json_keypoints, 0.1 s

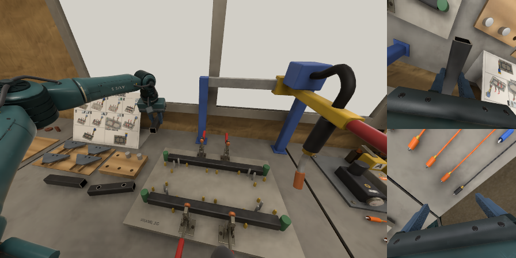R 192 -496 73, 1 0 -100, -50 -87 0, 110. L 625 296 155, 25 4 -97, -17 98 0, 30. Base. Camera 117 17 463, 83 16 -54, 19 -98 0
{"right": {"points": [191.1, -495.4, 192.8, 224.7, -439.2, 73.0, 160.1, -552.0, 72.6]}, "left": {"points": [594.7, 291.1, 270.7, 620.5, 320.3, 154.5, 629.1, 271.4, 154.8]}, "base": [0.0, 0.0, 0.000]}

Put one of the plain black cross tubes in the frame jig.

{"right": {"points": [190.9, -495.4, 192.8, 224.6, -439.3, 73.1, 160.0, -552.1, 72.5]}, "left": {"points": [572.1, 239.5, 272.7, 599.2, 262.9, 156.6, 605.2, 224.6, 156.7]}, "base": [-0.2, 0.0, 0.000]}
